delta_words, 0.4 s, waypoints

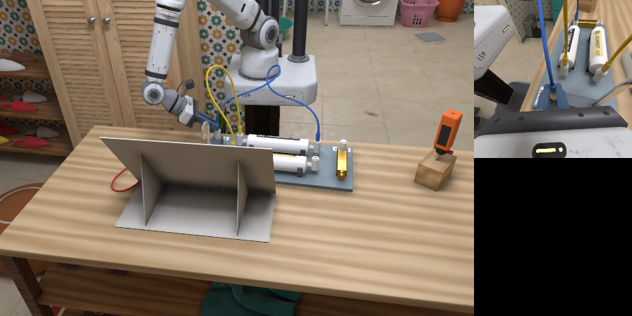R -99 703 1167, 80 60 8, 10 0 -99, 11. Base. Camera 1597, -2 58 81, 100 3 0

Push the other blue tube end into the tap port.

R up 1 tipaway 0 open 19 B500500500
